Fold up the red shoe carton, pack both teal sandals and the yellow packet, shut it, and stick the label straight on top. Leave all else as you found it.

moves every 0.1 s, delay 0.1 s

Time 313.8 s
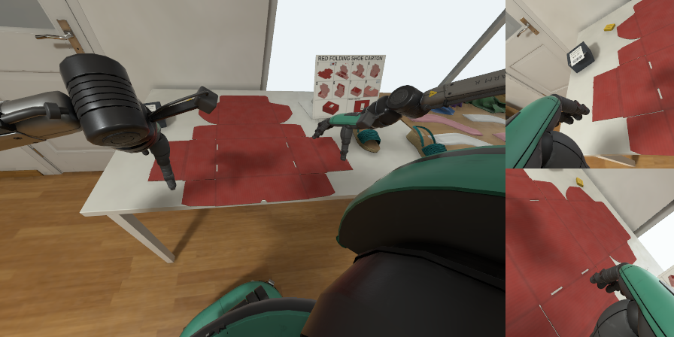C549 R570590353501600500448500585096t515488623i521606624m504606625r487607622l472604602e605489272 L459574310500600500551500414096t515512623i521394624m504394625r487393622l472396602e399533243 E468543

hold
R500496500e497494501 L500496500e501507500
R500488499e493482503 L500488499e504515500
R501479499501500500500e490470504 L500479499e508517499
R501474499e490465505 L500474499e512514498
R501474500e490466506 L501474499e514511498
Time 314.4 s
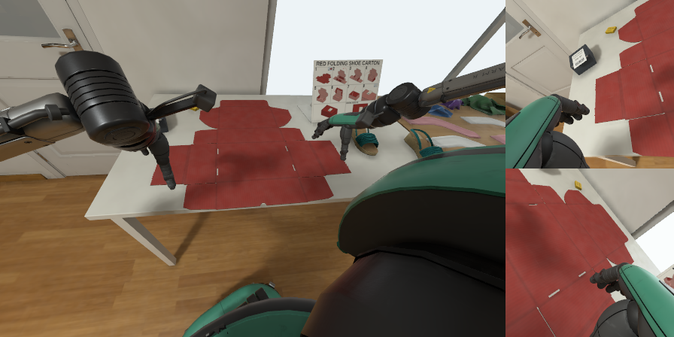C548 R569590355501600501447500585096t515488623i521606624m504606625r487607622l472604602e600486275 L458573312500600500551500414096t515512623i521394624m504394625r487393622l472396602e401545245 E468543

R500477500e491469506 L500478500e515510497
R500483500499500500500e494474508 L500485500e515511495
Re495483508 L499494500e515517496
Le511516498
R499502500
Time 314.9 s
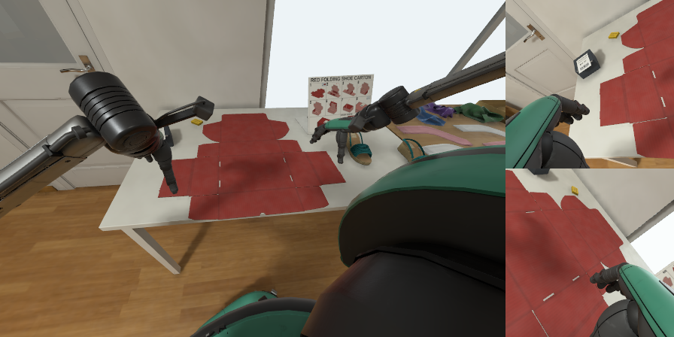C546 R567593358501600500447501585096t515488623i521606624m504606625r487607622l472604602e594485282 L456577315501600500552499414096t515512623i521394624m504394625r487393622l472396602e405562247 E468543

L500499501
hold
hold
B500499498
B502495488
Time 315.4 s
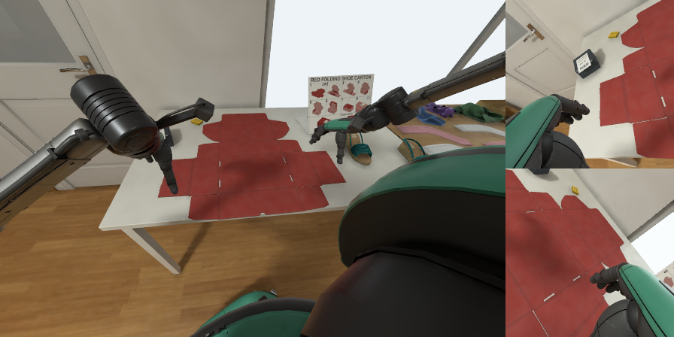C546 R566592358501600500447500585096t515488623i521606624m504606625r487607622l472604602e595485282 L456577315500600500552500414096t515512623i521394624m504394625r487393622l472396602e406562247 E468543

B504489472
B506483456
B507477443
B508473433
B508471427
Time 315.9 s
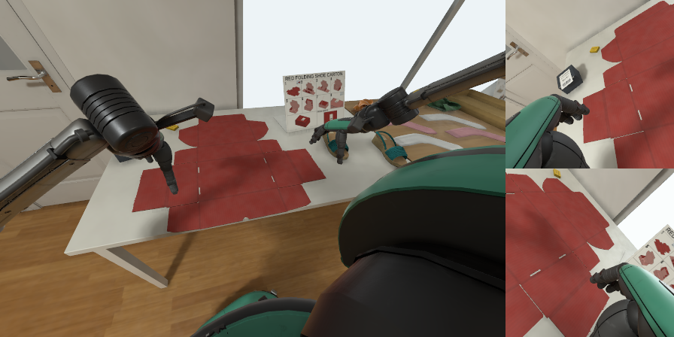C546 R567592358501600500447501585096t515488623i521606624m504606625r487607622l472604602e595485281 L456577315501600500552500414096t515512623i521394624m504394625r487393622l472396602e406562246 E468543

B508471425
B508471428
B508474435
B507479447
B505485461
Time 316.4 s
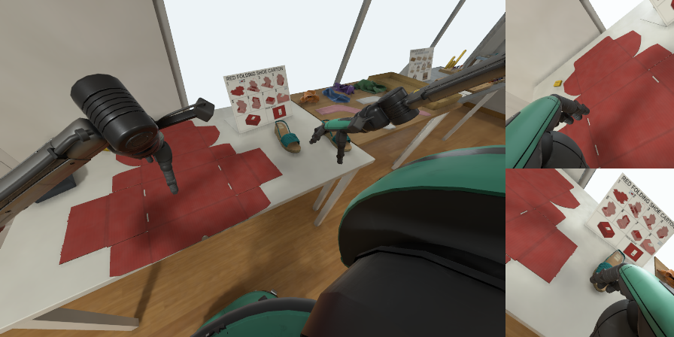C546 R566593358501600500447500585096t515488623i521606624m504606625r487607622l472604602e594485281 L456577315500600500552500414096t515512623i521394624m504394625r487393622l472396602e405562246 E468543

B503491478
hold
hold
hold
hold
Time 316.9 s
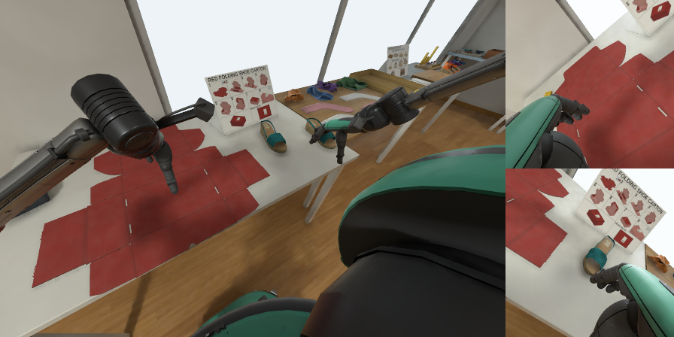C546 R566592358501600500447500585096t515488623i521606624m504606625r487607622l472604602e595485282 L456576315500600500552500414096t515512623i521394624m504394625r487393622l472396602e406562247 E468543

hold
hold
hold
hold
E502500
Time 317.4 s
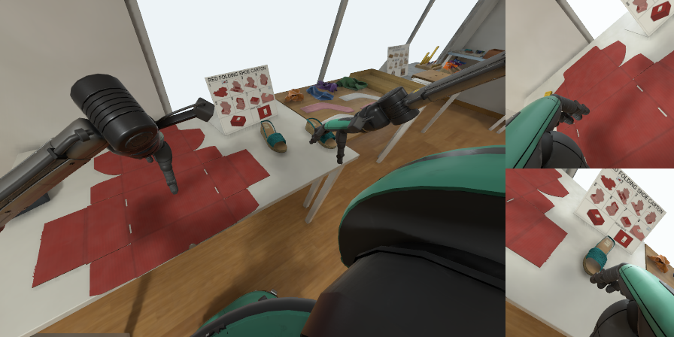C546 R566592358501600500447500585096t515488623i521606624m504606625r487607622l472604602e595485282 L456577315500600500552500414096t515512623i521394624m504394625r487393622l472396602e406562247 E468543

E518498
E548496
E583493
E610491
E620490
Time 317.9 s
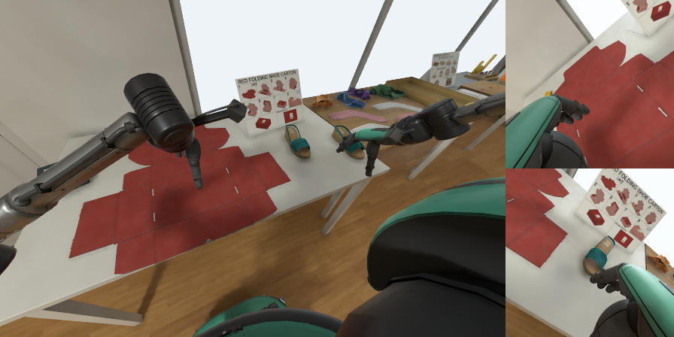C545 R598593337501600500471500596096t515488623i521606624m504606625r487607622l472604602e605485255 L480577324500600500528500404096t515512623i521394624m504394625r487393622l472396602e414563271 E483541

E610491
E581493
hold
hold
hold
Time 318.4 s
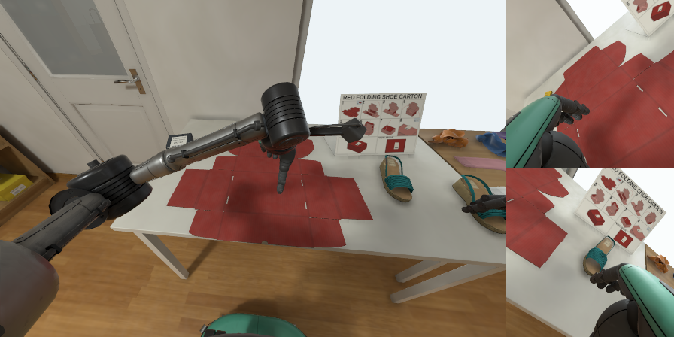C543 R633594290501600500511500599096t515488623i521606624m504606625r487607622l472604602e608486212 L520578324500600500488500401096t515512623i521394624m504394625r487393622l472396602e438563301 E507539

hold
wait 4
R499501502501499500500
R499502506502498499500
R498505511503498498500
R498506516504497498500
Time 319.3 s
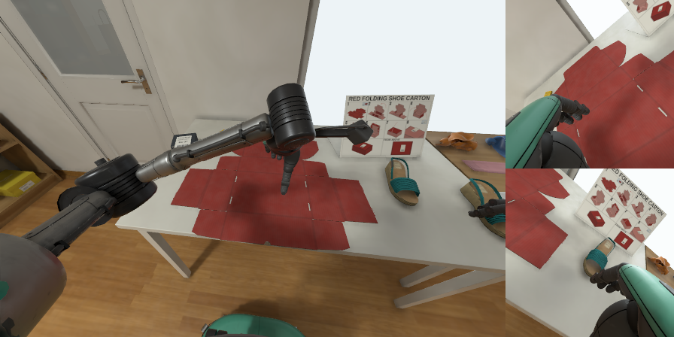C543 R634594290502600501510499599096t515488623i521606624m504606625r487607622l472604602e610488211 L521578324500600500487500401096t515512623i521394624m504394625r487393622l472396602e439563302 E507539

R496508520506496497500
R496509524507495496500
R494511528508495495500
R494512531509495495500
R492512533509495495500e522537501
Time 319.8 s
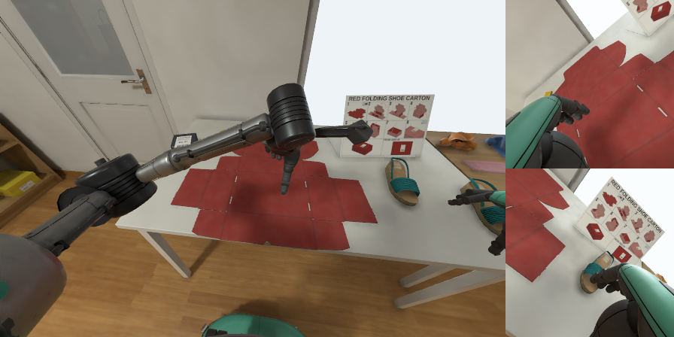C543 R632599303507599512502487599096t515488623i521606624m504606625r487607622l472604602e619500212 L521578324500600500487500401096t515512623i521394624m504394625r487393622l472396602e439563302 E507539

R491512534509496494500e521542501
R489513534508497494500e520547503
R487514535507498494500e518552504
R485514535506499494500e515555506
R483516533504499494500e511558510
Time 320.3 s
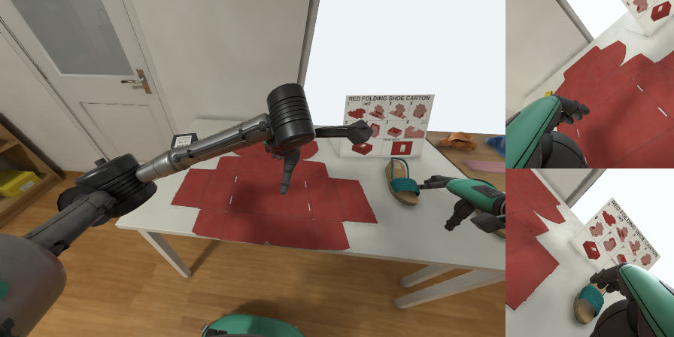C543 R627606320515595526494475597096t515488623i521606624m504606625r487607622l472604602e628523215 L521578324500600500487500401096t515512623i521394624m504394625r487393622l472396602e439564302 E507539

R481515531502499495500e506560511
R478517528499498496500
R475517525498498497500
R473518522496497498500e491558515
R469518519494495499500e486557516
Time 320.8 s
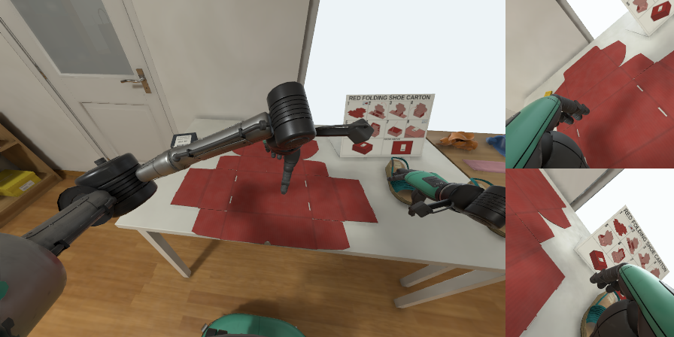C543 R616614335522594526490475596096t515488623i521606624m504606625r487607622l472604602e628552221 L521577324500600500487500401096t515512623i521394624m504394625r487393622l472396602e439563302 E507539

R466519515492493500500e481556517
R463517512492490501500e478551517
R460516509492489503500e475547516
R458514507493487504500e473542516
R456511505493486505500e471538516
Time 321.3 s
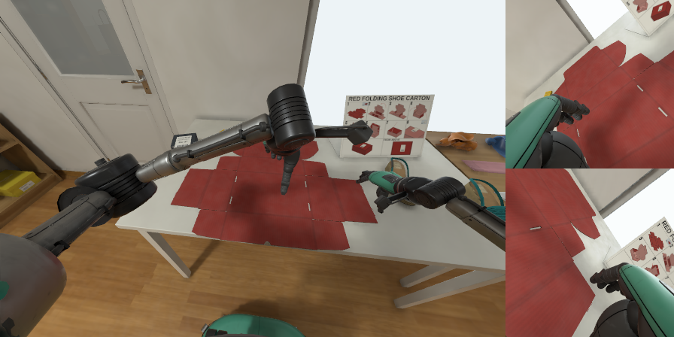C543 R598624341516597516475488596096t515488623i521606624m504606625r487607622l472604602e617578230 L521578324500600500487500401096t515512623i521394624m504394625r487393622l472396602e439564302 E507539

R456509504494485505500e470534516
R457506502495485506500e470529514
R460504501497485506500e472524513
R464501500498485506500e474520511
R467501499498487506500e476517510
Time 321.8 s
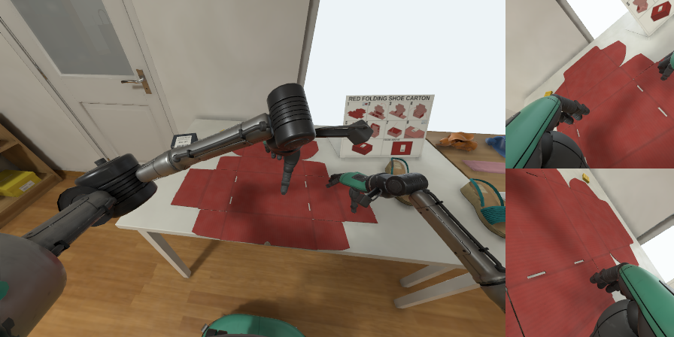C543 R576627342503599510452493587096t515488623i521606624m504606625r487607622l472604602e602593237 L521578324500600500487500401096t515512623i521394624m504394625r487393622l472396602e439564302 E507539

R472499499499489505500e479513509
R477499500500491504500e483510507
R483499500500493503500e488507505
R489499499500495502500e492504503
hold
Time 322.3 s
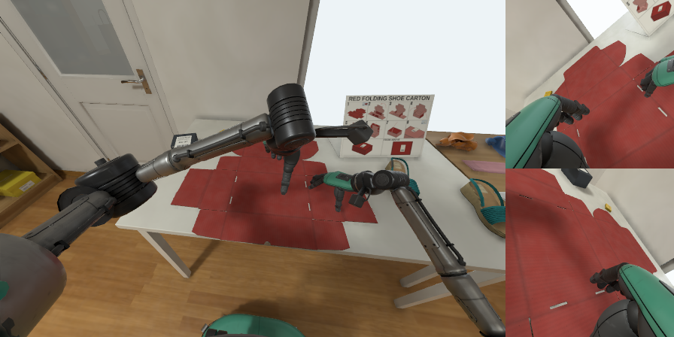C543 R564627342494600508438490578096t515488623i521606624m504606625r487607622l472604602e595597240 L521578324500600500487500401096t515512623i521394624m504394625r487393622l472396602e439563302 E507539

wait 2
R500500500
hold
L497503502500501500500
L484516508499507500500e471496497
L470529515499512501500e450499490
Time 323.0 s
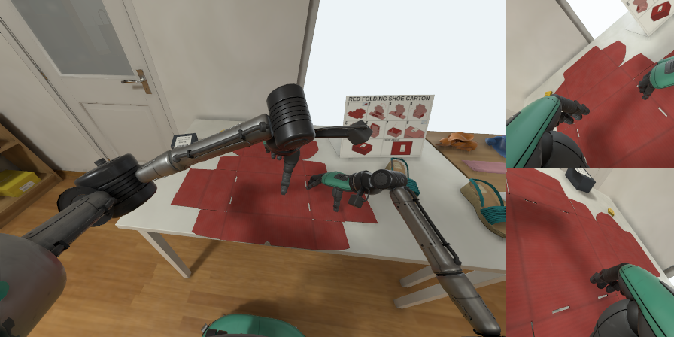C543 R563627342494599508437490577096t515488623i521606624m504606625r487607622l472604602e594597240 L520579325500600500486500401096t515512623i521394624m504394625r487393622l472396602e434563301 E507539

L461536519498515501500e444504482
L461537519498515501500e450512475
L462537519498515501500e455511473
L462537519498515501500
L462537520498515501500
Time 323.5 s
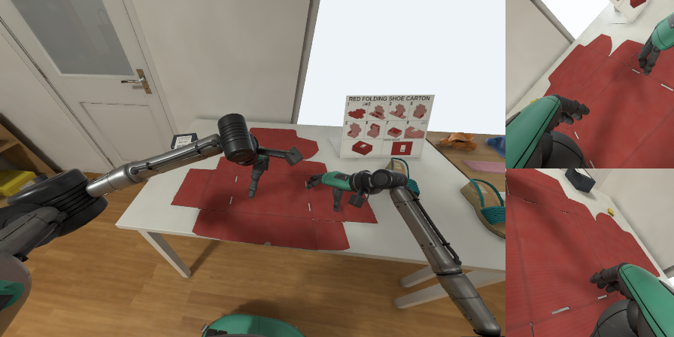C543 R563627342494599508437490577096t515488623i521606624m504606625r487607622l472604602e594597240 L502597334497600497461496408096t515512623i521394624m504394625r487393622l472396602e410567290 E507539

L462537520499515501500
L462537519499515501500
L462537519498515501500
L462537519498515501500
L463537519498515501500
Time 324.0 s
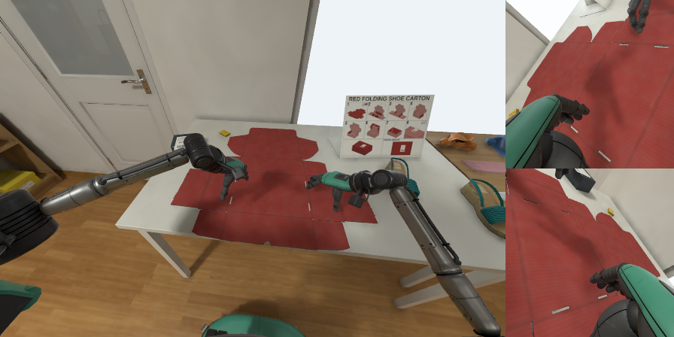C543 R563627342494599508437490577096t515488623i521606624m504606625r487607622l472604602e594597240 L483616344494600494438492422096t515512623i521394624m504394625r487393622l472396602e398566280 E507539

L463537519498516501500
L466534517499514500500
L478521511500509500500
hold
hold
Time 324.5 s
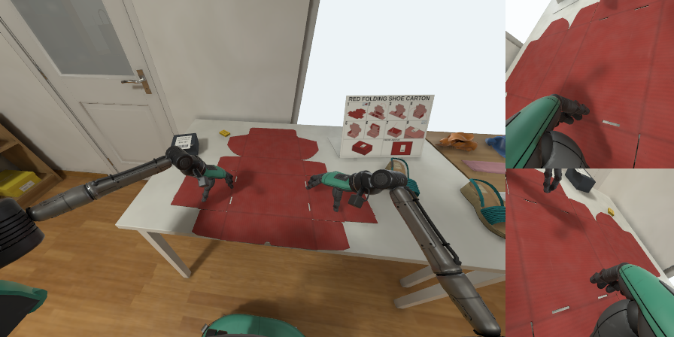C543 R563627342494599508437490577096t515488623i521606624m504606625r487607622l472604602e594597240 L468631352492599493423490437096t515512623i521394624m504394625r487393622l472396602e397567278 E507539

hold
hold
hold
hold
Le502509497
Le506519493
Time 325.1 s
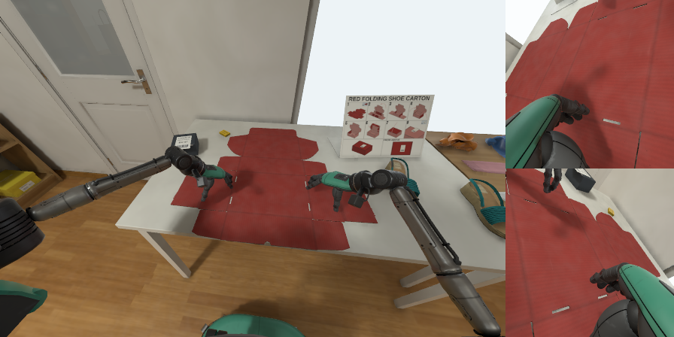C543 R563627342494599508437490577096t515488623i521606624m504606625r487607622l472604602e594597240 L468631352492599494423490437096t515512623i521394624m504394625r487393622l472396602e397568278 E507539

Le509526491
L500500500e511526490
Le513527490
Le516527490
Le519528489
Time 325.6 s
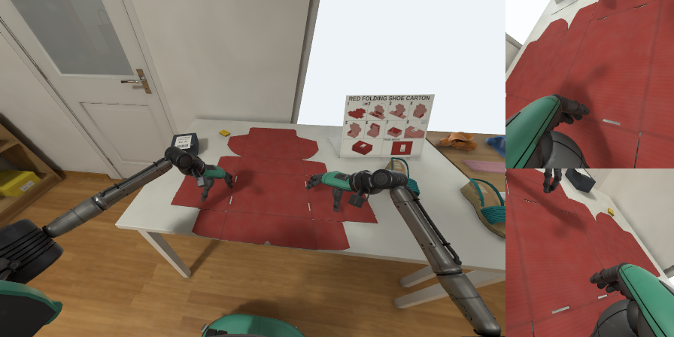C543 R563627342494599508437490577096t515488623i521606624m504606625r487607622l472604602e594597240 L468631352492600494423490437096t515512623i521394624m504394625r487393622l472396602e403581273 E507539

Le522528489
Le525527490
Le526524491
hold
L500500499
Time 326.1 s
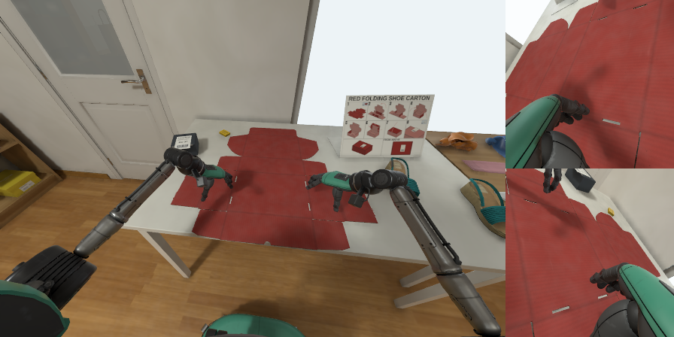C543 R563627342494599508437490577096t515488623i521606624m504606625r487607622l472604602e594597240 L468631352493600494423490437096t515512623i521394624m504394625r487393622l472396602e414593268 E507539

hold
hold
hold
Lt515509496i501492496m500488497r499487495l497494496
Lt515518492i502494498m500485496r498486494l496496497
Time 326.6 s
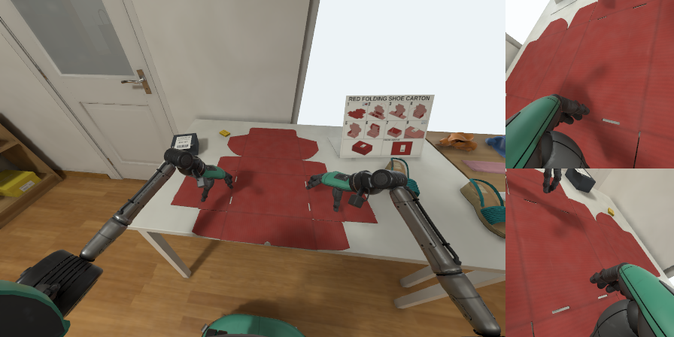C543 R563627342494599508437490577096t515488623i521606624m504606625r487607622l472604602e594597240 L468631352492600494423490437096t518514623i521393624m504391625r487390621l471394602e413593268 E507539

Lt513519490i503494497m500485495r497486494l495496498
Lt510512492i502494497m501485494r497487492l496496497
Lt513507494i501494497m501486493r498487492
Lt513502496i501491495m500486492r499487491l499496497
Lt510502496i501492495m500489493r499488490l499495496
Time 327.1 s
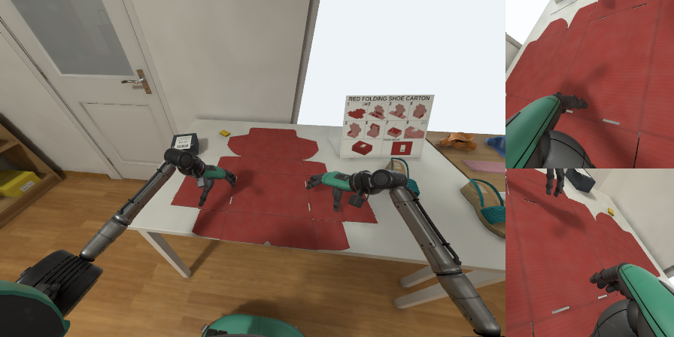C543 R563627342494599508437490577096t515488623i521606624m504606625r487607622l472604602e594597240 L468631352492600494423490437096t542529613i524383619m505366615r484367608l466388597e413593268 E507539

Li501492495m500492495r499489490l499496496
Li501491494m500494497r499492492l499496496
Li501490493m500496498l498496496
Li501492493m500496497l498496496
Li501493494m500496497
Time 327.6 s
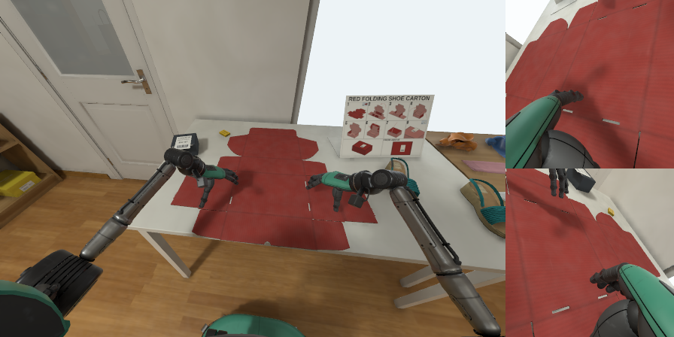C543 R563627342494599508437490577096t515488623i521606624m504606625r487607622l472604602e594597240 L468631352492600494423490437096t547533609i526368609m505355609r483355597l464384593e413593268 E507539

Li501493493m500496497l499496496
Rt518509501i501507497m500514496r498514494l497505497 Li501491491m500497498
Rt518517502i502506497m500515496l496504498 Li501493492m500497498
Rt516533502i503506497m501515495r497514494l495504498 Li500495494m500497498l499497496
Rt508534500i502506497m501514494r498513492l496504497 Lm500497498l499497496
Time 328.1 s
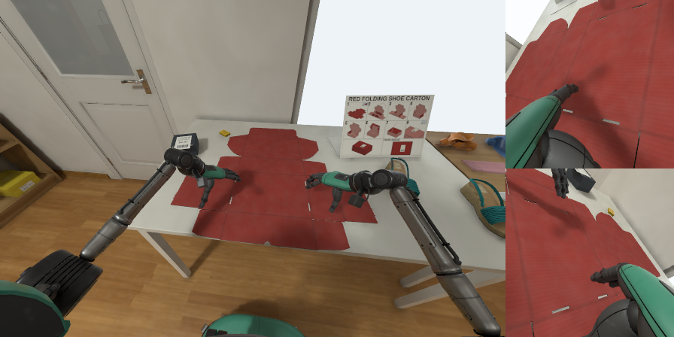C543 R563627342494599508437490577094t532505625i523608623m504621621r485621616l468608600e594597240 L468631352492600494423490437096t547533609i527358598m504349604r482355597l463380589e413593268 E507539

Rt505537495m500514493r498513492l498504497 Li500499499m500497497l499497496
Rt504535489m500514492r499513491 Lm500498498
Rt503533485i501506497m500511493r499512490l499504497
Rt501530482m500508495r499510491l499504497 Ll498497496
Rt499527479i500506497m500505497r499508493l499504496
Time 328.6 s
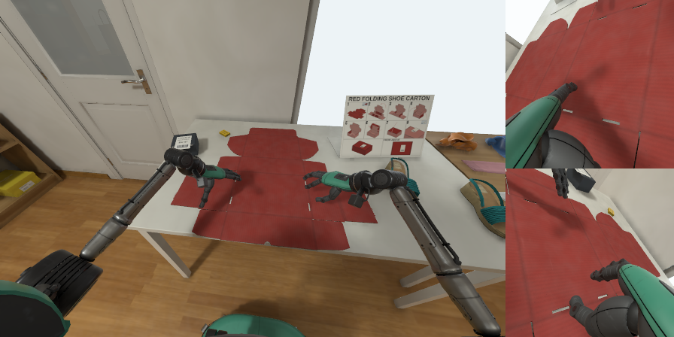C543 R563627342494599508437490577051t539560611i524612622m505641611r483641602l465614596e594597240 L468631352492600494423490437096t547533609i527357597m504346602r482355597l463379588e413593268 E507539

Rt497523478i500506497m500504498l499504496 Ll499497496
Rt499514481i500506497m500504498l498504496 Ll499497496
Rt506508486i501506497m500504498r500501498 Ll499497496
Rt508504491i501506497m500504497r500502498l498504496 Ll499497496
R500502500t509503493i501506497m500504497r500503496l499504496 L500501500l499497496
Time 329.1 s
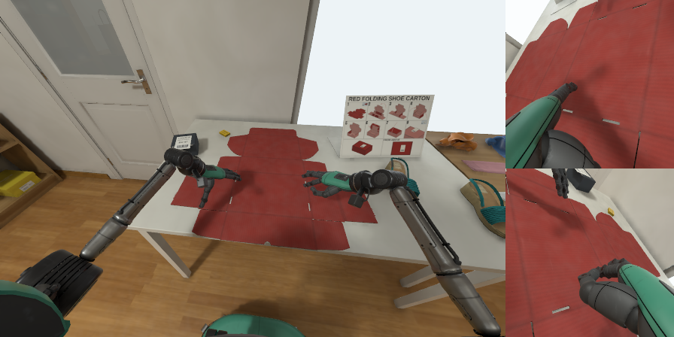C543 R563627342494599508437490577034t544584584i524619618m504647607r483645598l463618591e594597240 L468631352492600494423490437096t547533609i527357597m504346602r482355597l462376585e413593268 E507539

R500514500t507503492i500506497m500504497l499504496 L500508500
R500528500t506504491i500505496m500504497r500499500l499504496 L501515501l500499498
R500536500t505504491i500505496m500503497r500498502l498503496 L501519501l500501500
R500537500t504504492i501505496r500498502l498503496 L500519501l500502502
R499536500r500499501l500501499 L500520500l500502502
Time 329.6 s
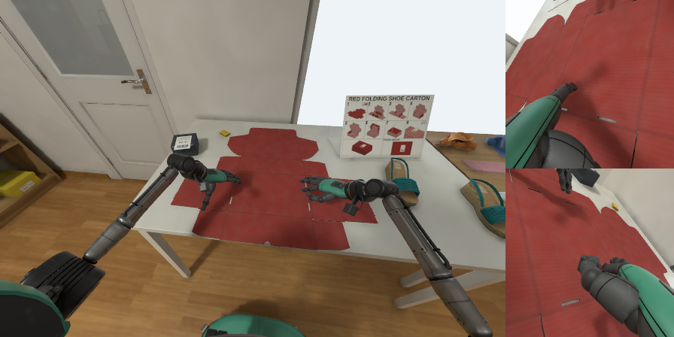C543 R563640342494599508437490577034t554590571i525624615m504653602r483646596l461624584e592599239 L468638352492599494423490437096t547533609i527357597m504346602r482355597l461376583e415594267 E507539

R500535500i501506496 L500520500
R500528500l501500500 L500518500
R500520499i500505496l499501499 L500515500
R499517498i500505495 L501513500
R499517496i500505495 L500513498
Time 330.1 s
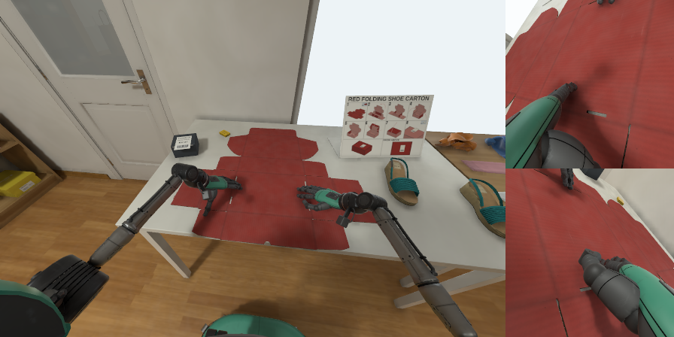C543 R564651343492599511438487577038t555591568i525635607m504653602r483645597l461625584e589601239 L468646353492600494423490437096t547533609i527357597m504346601r482355597l461377585e416596267 E507539

R497515483t499500499i501505495 L498509485499501500500m500501501e496506486
R495511468496501498500i503505495 L496507470m501503504
R494507458i508504495m500499501 L495504460m503508509
R494505454t499500500i511503495m501496505 L494503456m505511513r500501501
R495504454i511503495m501492510r500498503 L494503455498501502500i500501501m507511512r500502502
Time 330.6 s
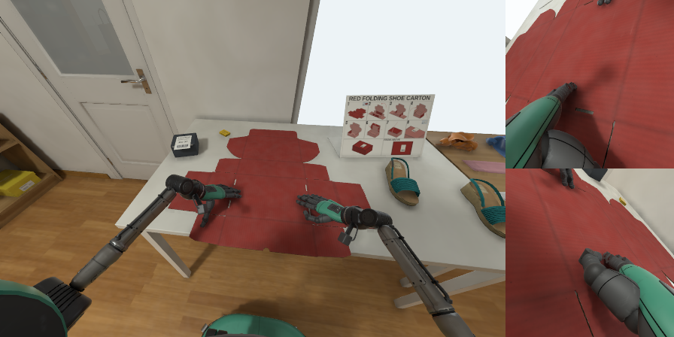C543 R562654328492599511439487578045t554591567i529645596m504657598r482646596l461625583e592602224 L467648339494600496423492437096t547533609i527356596m503344598r482355597l461377585e410598254 E507539

R495504455i508503495m502492510r500496506e505497461 L494504456m507512512r500501501
R495504456497500498500t499499500i500504495m502489512 L494504457m507512512
R495505456i494501499m503489512r501494507 L494505457m504512512r500499499
R495505455i492499502m504489512r501497503 L494505456m502510510
R496505456t499500499m505489512r501502497 L495505458497502503500m498509510
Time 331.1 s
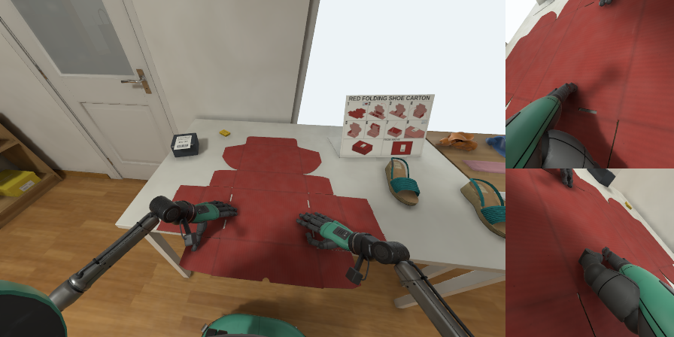C543 R559653309492599512439486578046t553590567i531647593m503655600r482645598l461625583e594600207 L464647320494600497423493437096t547533609i527357597m508345600r482356598l461377585e402595240 E507539

R497505470m506489512r501504494 L496504472m495509510
Rt498500499i499502497m505489511r501503495 L497504487m494508509
R500505497t501500500i499504494m505490510r500500499 Lm496510510
Rt503500501i498504494m504491510r500497503 Lm499511512
Rm502488512r499497504 Lm502512512
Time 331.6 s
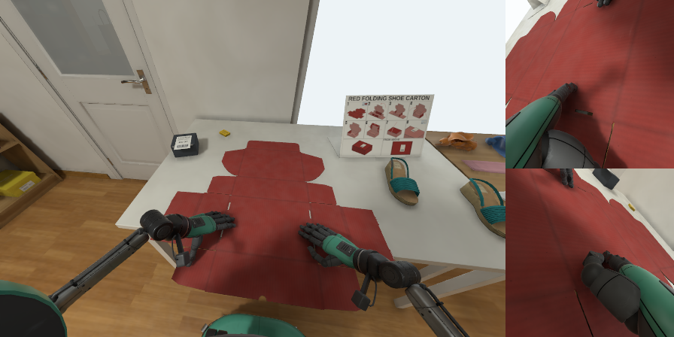C543 R558654300492599511439486578045t553590567i526646594m506656598r483647594l461625583e595596197 L463647311494600497421493438096t547533609i527357597m501345600r482355597l461377585e397591232 E507539

R501493499i500503495m501489512 L503495500497501502500m505512512
R504473501i501502497m499489512r500497505 L512478502498504500500m507511511
R514465508497498498500t501500500i502501498m498489511r500499503e513494510 L527471506500508497500m508510510
R528472519498496498500t502501501i501501499m497498502r500500501e518494521 L542477511502512494500m504499499
R539485526498494499500m499505495r500500499e520494530 L553488513504514492500m498493493
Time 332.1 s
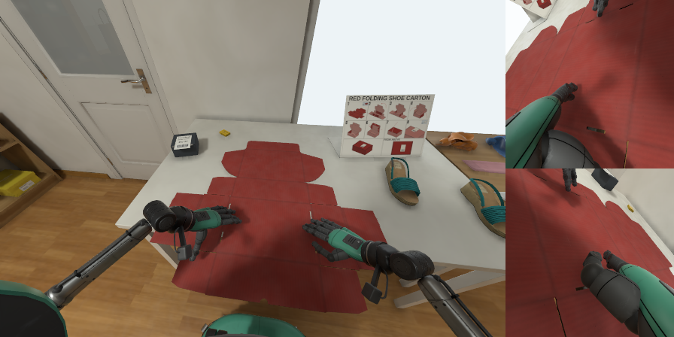C543 R564643303494599509437490577039t555591568i527645595m504645611r482644598l461625583e600594200 L473639313498600498415497447096t547533609i527357597m510356611r482355597l461377585e400594239 E507539

R544494530498494499500t499500500i500501499m500508492r500503496e519494534 L557493515505515490500m495491491
R545497531498494499500e515495535 L553500514505514491500
R545498530499494499500i500499501m500503496e511495536 L544512511504512492500m498497497
R544498529499494499500t501500500r500503496e508495536 L529520507503508494500
R544498529499494499500i500499501m500501499 L514521503502504496500
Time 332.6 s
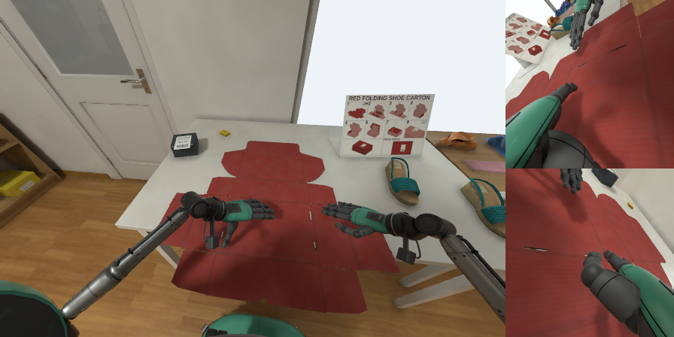C543 R586642318495600505429493570043t555591568i527646594m504653602r482646597l461625583e607591218 L497641319512599504406512467096t547533609i527357597m505347602r482355597l461377585e413601249 E507539

R544498530499494498500t502500501i500498503 L503520500
R544498530499494498500i500498502 L499518500
R544499530499494498500t499500500 L499516499t500498502
R544499531499494499500t498500499i500501498 Lt504497501
R530505525499495499500i500504495 L498508498t504497501
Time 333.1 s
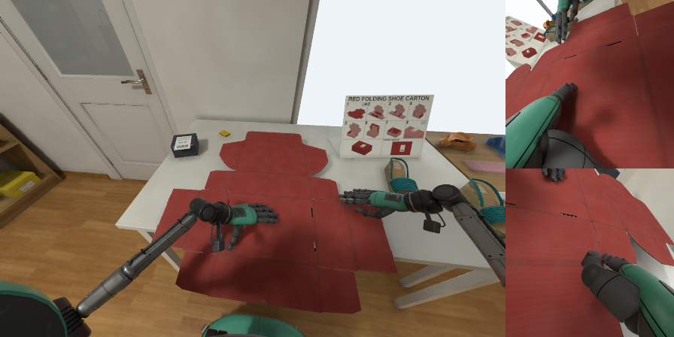C543 R609641333496600502421496562041t555591568i526642600m504654602r483647596l461625583e607586242 L499647320512599504406513468096t550535607i527357597m505346601r482355597l461377585e415602250 E507539

R508515514t500500499 Lt504496502m499501501r500501501
R487521506t502500500i501504495 Lt504496502
R474515506i501502498 Lt501496503m498502502
R468507509t502500501 Lt497495504
R465503510t499500500 Lt497495505m499502502
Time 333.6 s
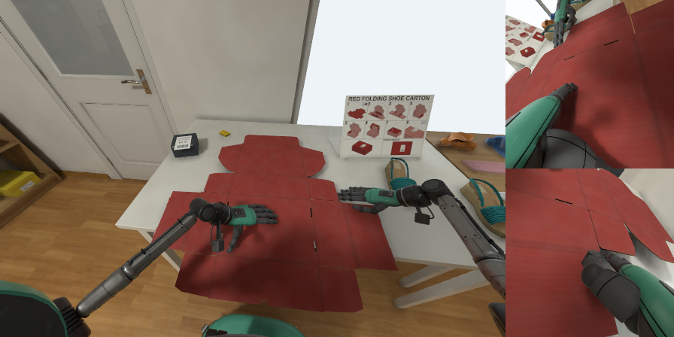C543 R604648339497600502420496560043t557591568i527645595m504654602r483647596l461625583e602587249 L498648320512599503406512468096t558534604i527357597m503347602r482356598l461377585e415602250 E507539

R472501509t498500500 L499498499t502495504m501502502
R484500505i500501498 L499484499t505496502m502501501
Ri500501497 L502474502501501501500t501498501m503500501
Rt501500500i500501498 L504473507500504506500t496503500m501499499
Rt503500501i500498502 L506479511499507511500t500504497m500499499
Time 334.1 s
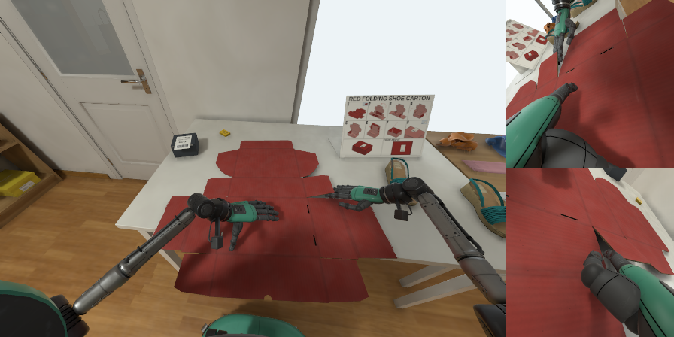C543 R596648341497600502420497560043t555591568i527646593m504653602r483647596l461625583e601589249 L499640321509600504405510471096t559529608i527357597m505347603r482356598l461377585e415601253 E507539

Rt502500501i500497504 L507485513498508515500t504502496
Rt499500500m501501499 L508489515498509517500t506502495m499499499
L508491515497510517500
Rm501502498 L508491515497511517500
Rm501501498 L508491514498510517500
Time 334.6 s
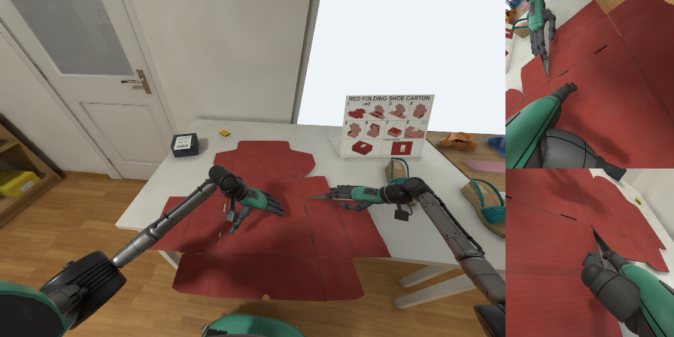C543 R597648341497600502420497560042t555591568i527643596m504654602r483647595l461625583e601589249 L502634328481598500403481487096t564531603i527357597m504346602r482356598l461377585e426596272 E507539

Rt501500500m501501498 L509491514498510517500
Rt502500500m501501497 L509492514498510517500
R500500500m500501498 L508497512498509517500
Rt499500499m500501499 L507506508499506517500
Rm499498503 L503512505499503513500e518488514
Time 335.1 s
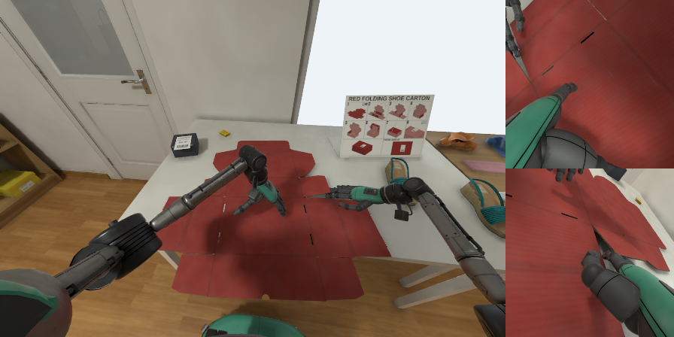C543 R597648341497600502420497560042t556591568i527643596m505654600r483647595l461625583e600589249 L505632334452588502412452503096t564531603i527357597m504346602r482356598l461377585e441588286 E507539

Rm498496506 L497513503500502507500e503493508
Rm498496506 L491512502e493498501
Rt501500501m500497504 L488515500
Rt502500501m502502498 L489515500m498503503
Ri499500500m503505494 Lm497506507
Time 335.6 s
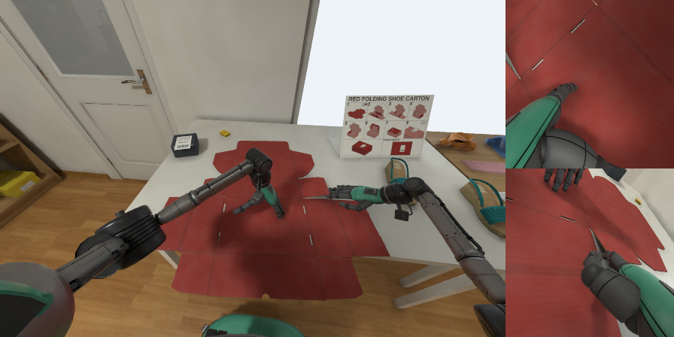C543 R597648341497600502420496560040t556591568i527643597m503649608r483647595l461625583e601589249 L502636336450587504413450505096t564531603i527357597m505340593r482356598l461377585e440587288 E507539

R500501501500500500500t499500500m505505494 L496510500m496511513
Rm506504494 L497508499499499505500m496511513
Rm506504494 Lm495511513
Rm505504494 Lm495510512
Rt501500500m502506492 L496508500m495509511
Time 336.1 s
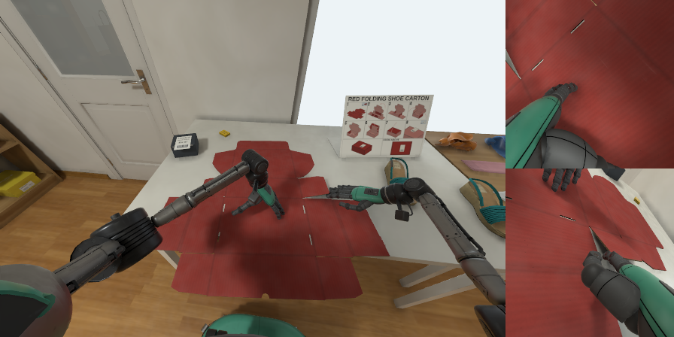C543 R597648341497600502421496561042t555591568i526643597m507653602r483647595l461625583e601589249 L502637336452588504412452505096t564531603i527357597m504341594r482356598l461377585e438587288 E507539

Rt502500501m500506493
Rt502500500m497503496 Lm495508510
Rt499500499m494499502
R500499502m493495507 Lm495508510
R495493512500495499500 Lm496508510
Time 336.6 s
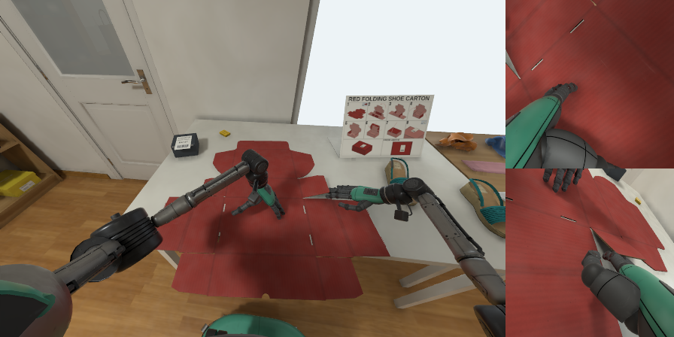C543 R597648341497600502420496560043t555591568i526643597m501655600r483647595l461625583e601589249 L502637336452588504412452505096t564531603i527357597m504340593r482356598l461377585e439587288 E507539

R488484526500490499500m499493508
R481475533499487498500t501500501i500501500m504498502
R477472531498487497500t502500501i499501499m505502498 Lm499508510
R472471523498489496500i498503497m504503496 Lm505507510
R467472514498492495500t499500500i497504495 Lm510507510
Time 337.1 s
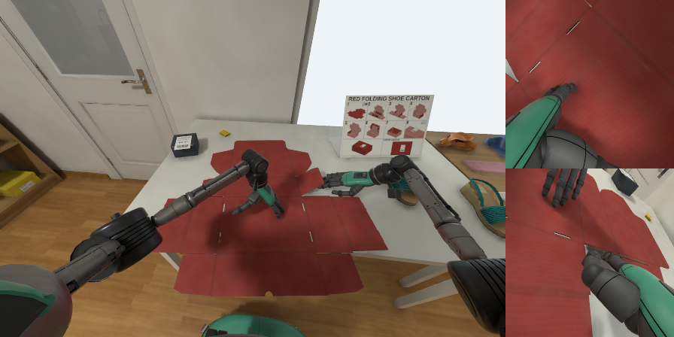C543 R588637353501600500410501544041t557591568i526642599m504653603r483647595l461625583e595581266 L502637336452588504412452504096t564531603i527357597m500340592r482356598l461377585e439587287 E507539

R461477508497494494500i498505493m500501498 Lm512508510
R457484506496495493500i499505494m500501499 Lm512510512
R454495505496497490500i502503495 Lm512511513
R454505504495499487500t501500500i505501499
R458517502495500487500t502500500i503497503m500501498
